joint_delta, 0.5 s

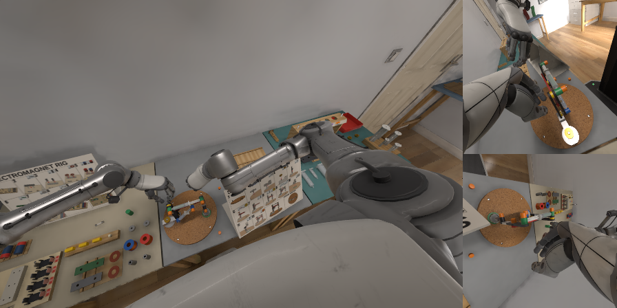R joints 45 45 -83 131 17 -60 -18, 486 -41 262, 67 -8 -73, -24 92 -32, 20, tips 16 33 135, 26 68 136, 7 69 135, -11 44 72. L joints 47 53 -69 113 93 -53 -34, 469 126 215, -21 1 -98, 6 100 0, 11, tips 16 -37 134, 25 -64 135, 7 -64 135, -11 -65 131. Torso joints 946. Base. Head -24 52. Camera 125 -30 857, 56 -25 -79, -41 -91 0

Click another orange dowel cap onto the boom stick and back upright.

R587555481335892698362501t500501499i500501499m500500500r500500500 L500500500501499500500501t500500500i500500500m500500500r500500500 B500500500
